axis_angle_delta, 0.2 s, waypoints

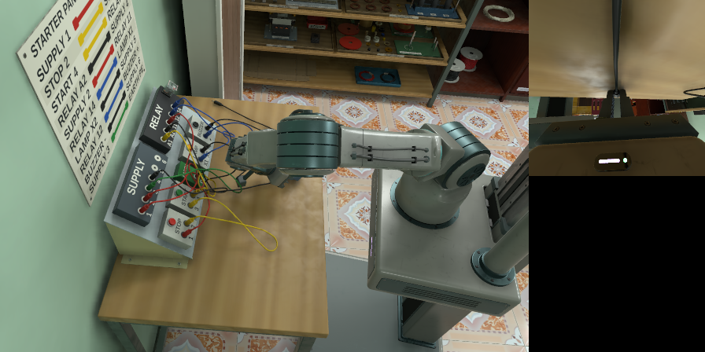R 379 -96 815, -61 -43 -67, 58 -81 0, 10. Base. Camera 366 653 1692, 9 -63 -77, -98 -20 6

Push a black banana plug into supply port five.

position: 0.1 0.2 2.2; rotation: 0.27 -0.36 0.90 4.5; gripper: 0.0
base: 0.0 0.0 0.0
